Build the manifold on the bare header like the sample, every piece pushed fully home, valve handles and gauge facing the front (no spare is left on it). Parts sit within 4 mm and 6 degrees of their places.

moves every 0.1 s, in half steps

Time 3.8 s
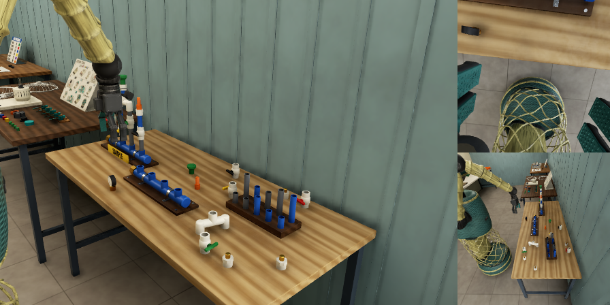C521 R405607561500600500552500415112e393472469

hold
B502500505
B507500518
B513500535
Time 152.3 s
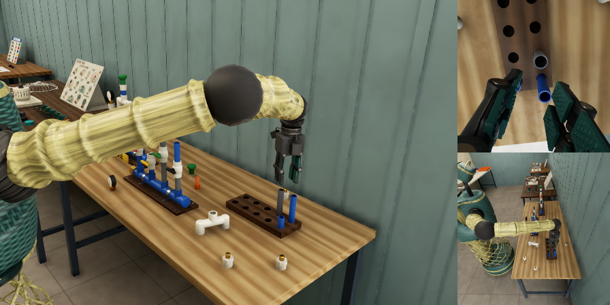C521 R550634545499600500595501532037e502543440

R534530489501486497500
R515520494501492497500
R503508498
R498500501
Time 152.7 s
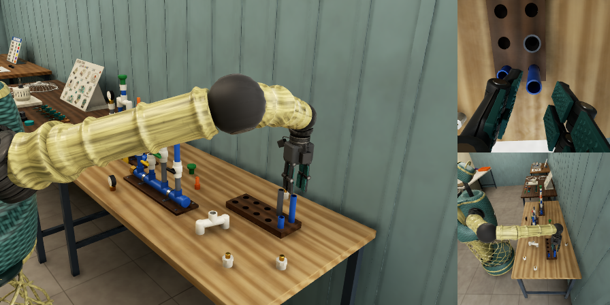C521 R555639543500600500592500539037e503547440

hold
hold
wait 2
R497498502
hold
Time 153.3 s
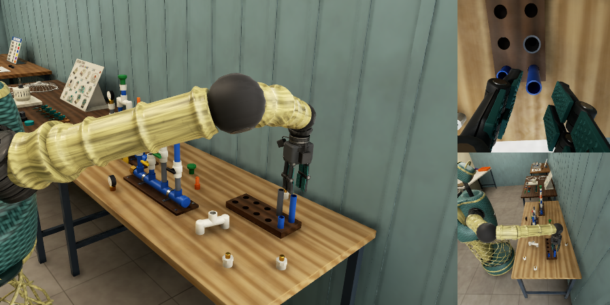C521 R555639543500600500592500539037e503546440

hold
hold
R498508501
R497522502
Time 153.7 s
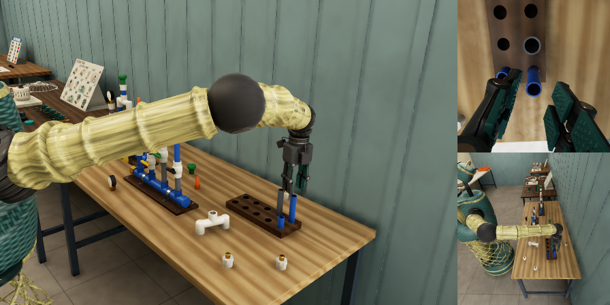C521 R555640543500600500592500539037e503546441

R498540501
R498552501
R498552501e508524509
R498542501
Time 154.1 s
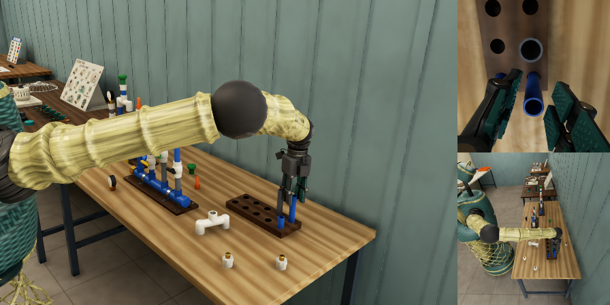C521 R555651544500600500592500539037e504550443

R499530498
R500516500
R498506501
hold
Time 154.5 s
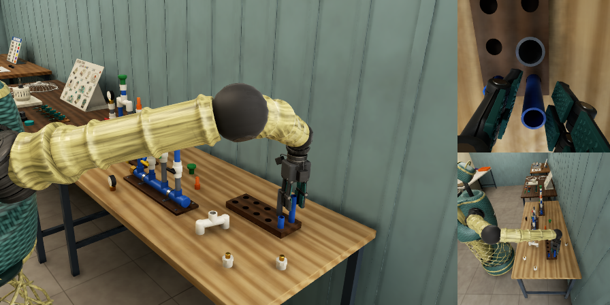C521 R555655544500600500592500539037e505552444

hold
hold
R498498501500498500462
hold
hold
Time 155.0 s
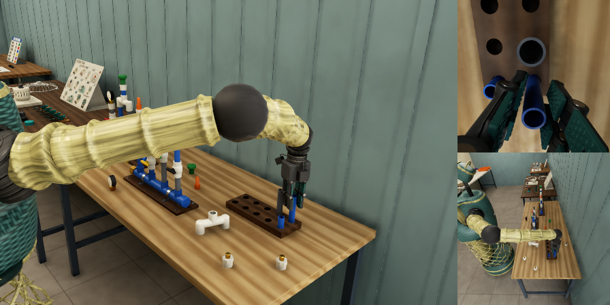C521 R555655544500600500592500539018e505552444

hold
R500500500
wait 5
R499500498
hold
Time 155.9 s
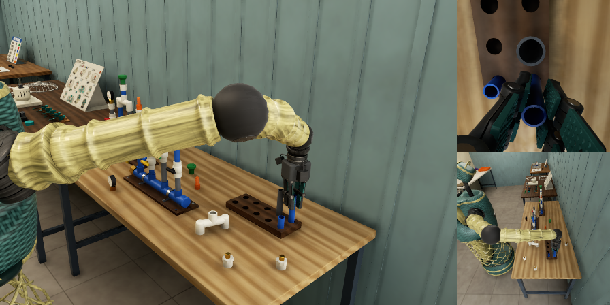C521 R555655544500600500592500539017e505552443

hold
hold
R498488501
R498470501500502500500
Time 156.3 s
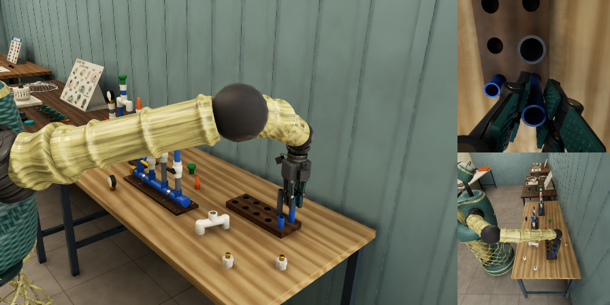C521 R555653543500600500592500539017e505551443

R498440501
R498412501e491474484
R497392502e489468484
R497388502e485460489
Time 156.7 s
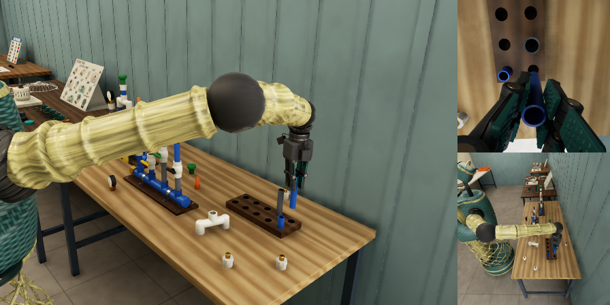C521 R555634544500600501592500538017e503546440

R489400512498506501500e486462500
R477418526497512499500e487466514
R454440554499520498500e488462532
R431458577500526500500e486460551
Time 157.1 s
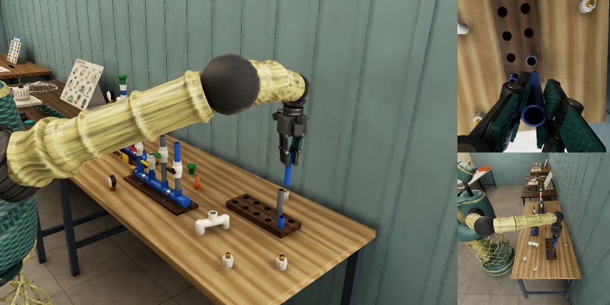C521 R548617552500600500596500527017e500538442

R417474587500528500500e486460561
R409484587500528500500e484464562
R406486585501528502500e483464563
R400490581501528502500e480466562
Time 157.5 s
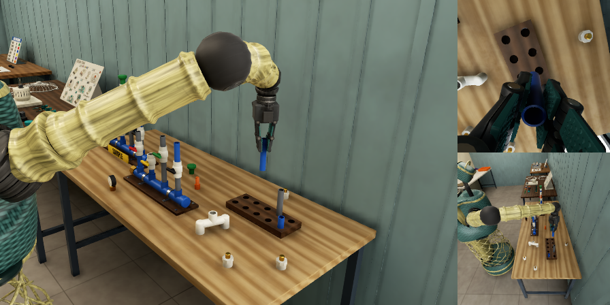C521 R528614571500600500600500506017e496529456

R398490578501528502500e476464563
R396492574501530502500e473464563
R395490570500530500500e472466561
R390490566500528500500e467464562
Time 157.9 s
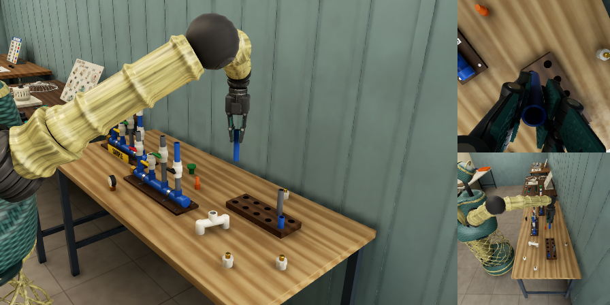C521 R505612587500600499599499484017e490521471

R388490560501528502500e463462559
R386492557503528501500e459462557
R386492552501528502500e458464556
R383492549501530502500e454462556
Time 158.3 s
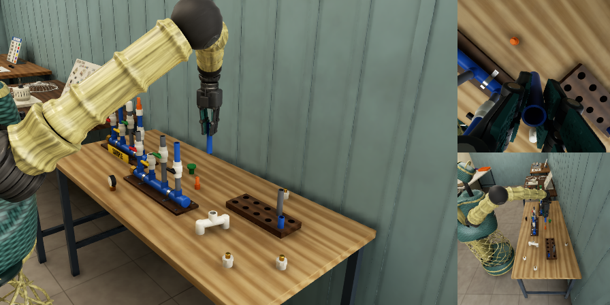C521 R480611599500600500593500462017e481512484

R381490543500530500500e450460554
R378490538500528500500e446462552
R377492534501528502500e442462550
R380494530501528502500e439462549
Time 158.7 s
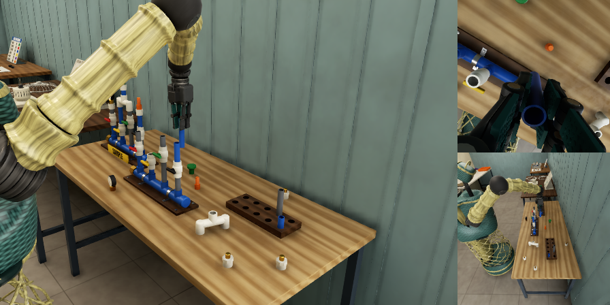C521 R453609607501600500582499443017e468503496

R382498523501528502500e440464547
R389504519501526502500e440470544
R407510513501522502500e450478537
R431514509500516500500e460486530
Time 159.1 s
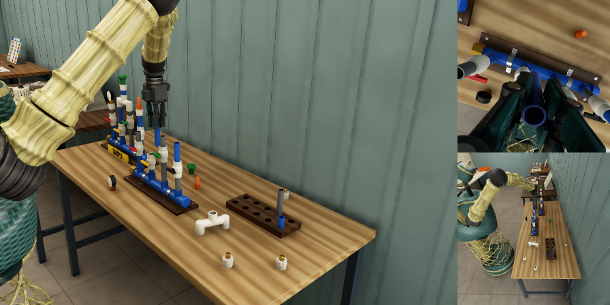C521 R431611611501600500570500429017e455496506

R459518504498510501500
R480518502501508502500
R494510502501504502500
hold
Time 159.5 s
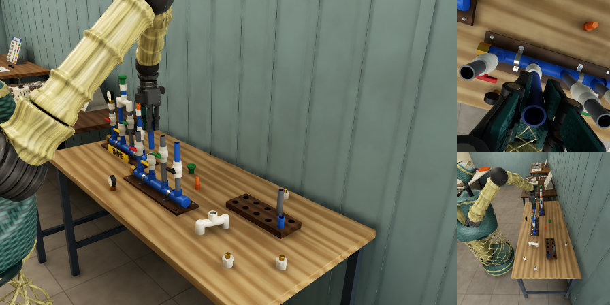C521 R426614611500600500567500426017e451495509

hold
hold
R497510495
R493518493502500499500
R494520495
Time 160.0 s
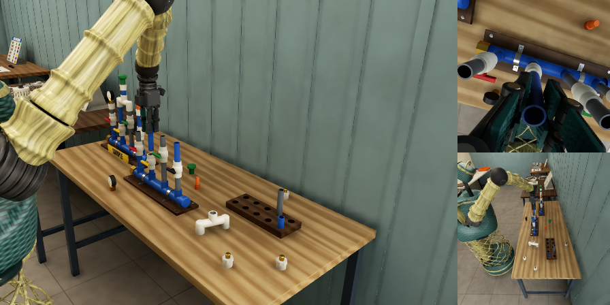C521 R426616610500600500567500426017e451496510

R495516496
R498518497
R499520498
R500522500
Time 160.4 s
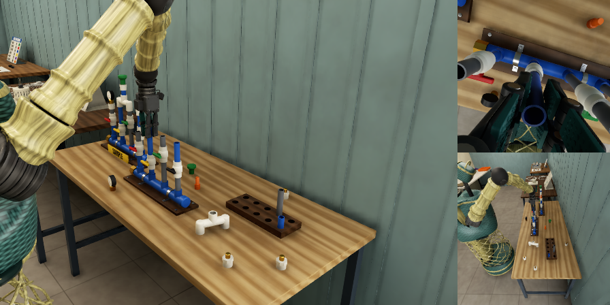C521 R425620610500600501567500426017e451496511

R500524500e505510511
R498528501e505512511
R500530500500500500500e502512513
R500528500e504510512
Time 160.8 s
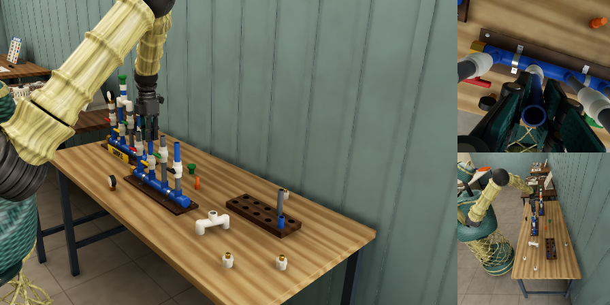C521 R425623610501600501567500425017e451498513

R499530498e504510512
hold
hold
R500520500
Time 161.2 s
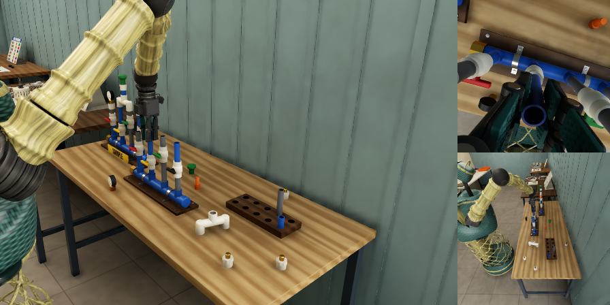C521 R425623610501600501567500425017e451497513

R500512500
R499510498
R499508498
hold
hold
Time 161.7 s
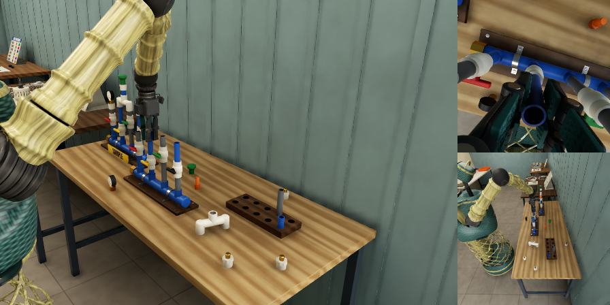C521 R425623610501600501567500425017e451497513

R500500500500500500500
hold
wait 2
R500500500500500500510
R500500500500500500504
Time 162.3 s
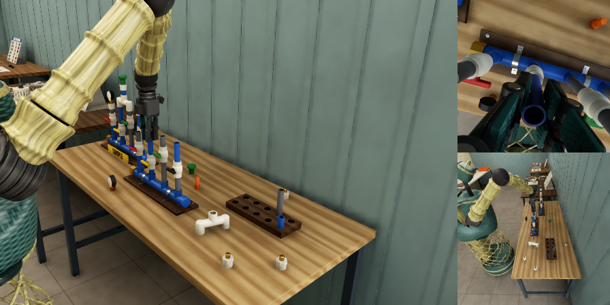C521 R425623610501600501567500425020e451497513

hold
hold
R498500501
hold
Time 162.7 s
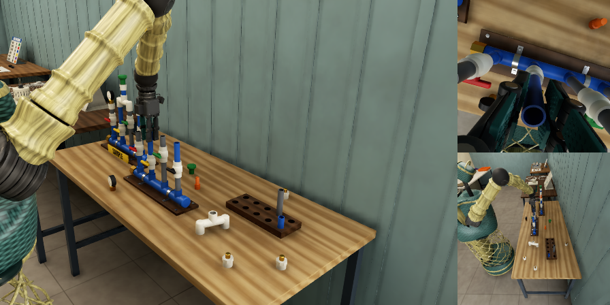C521 R425623610501600501567500425021e451497513

hold
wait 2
R500488500500500500539
R500470500
R500444500
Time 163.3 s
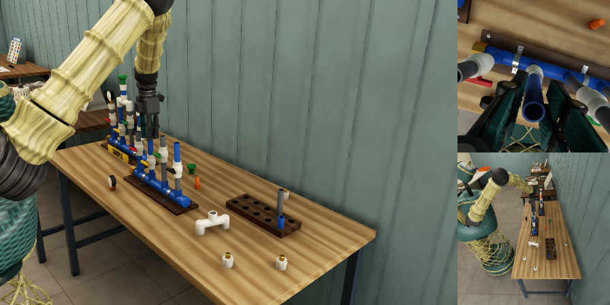C521 R426620610501600501567500425033e451496511

R503428501e500482468
R525438497e513490466
R551462494e524502469
R584494491498500501500e539516473
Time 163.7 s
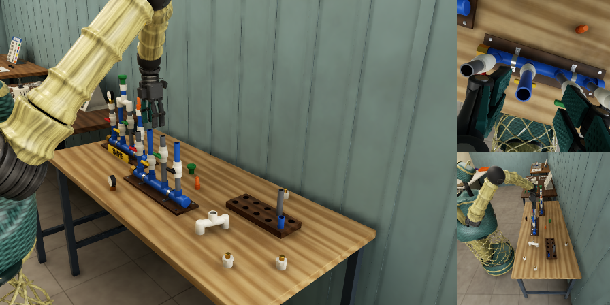C521 R431608609501600501567500425060e453493504

R610518490e552530476
R621536489e557538480
R620544487e556542483
R620546487499500498500e553544485
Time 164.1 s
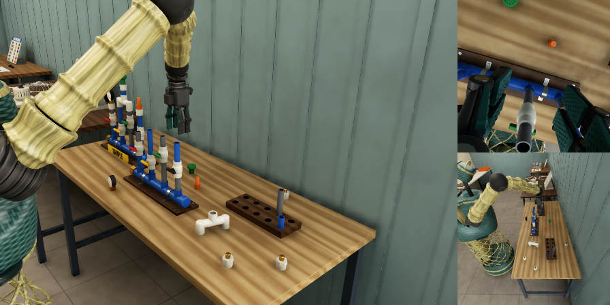C521 R456614607500600501567501425060e465501499

R619546489e550546487
R620548487e548548489
R620548487e546550490
R620546487e545552491
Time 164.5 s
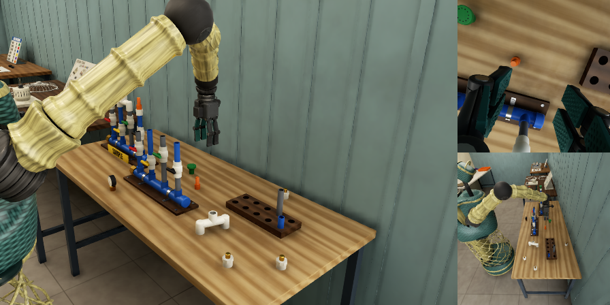C521 R483624604500600500567500425060e476512496

R619546489e541554493
R619548489e539556497
R620548490e536558499
R620546490e534560503
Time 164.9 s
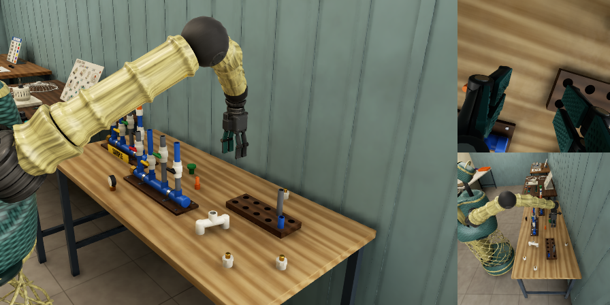C521 R510635602500600500567500425060e485525495

R619546489e533562509
R619546489499500498500e530564511
R619546489e527570515
R614550492
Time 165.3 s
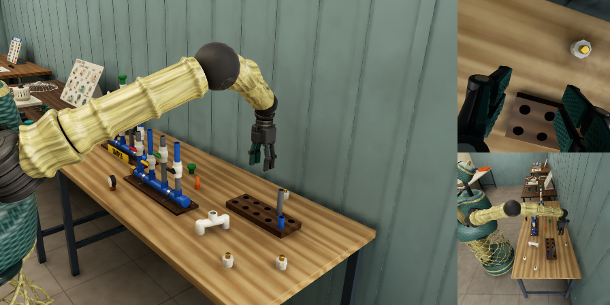C521 R536645599499600499567500426060e492540497

R604552492
R583548494
R561542497
R536532499
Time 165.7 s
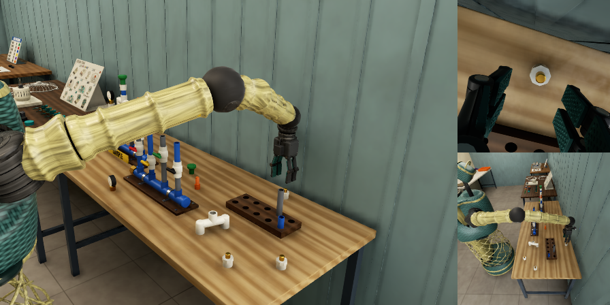C521 R555656597499600499567500426060e495554502

R516522501
R501510502
R497502502
hold
